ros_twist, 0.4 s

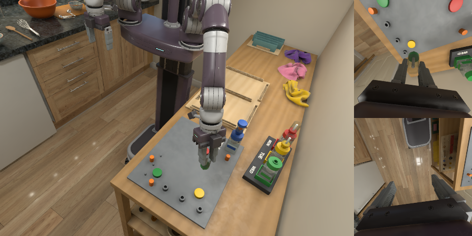R 326 -127 1196, 0 0 -100, 0 100 0, 94. L 501 514 1056, 17 22 -96, -82 57 -1, 30. Base. Camera 940 590 1641, -65 -31 -69, -52 85 10

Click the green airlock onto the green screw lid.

right_twist: {linear: {x: 0.001, y: 0.001, z: 0.000}, angular: {x: 0.00, y: 0.00, z: 0.00}}
right_gripper: {position: 0.094}
left_twist: {linear: {x: -0.190, y: 0.226, z: 0.053}, angular: {x: 0.00, y: 0.00, z: 0.00}}
left_gripper: {position: 0.017}
cmd_vel: {linear: {x: 0.000, y: 0.000}, angular: {z: 0.000}}
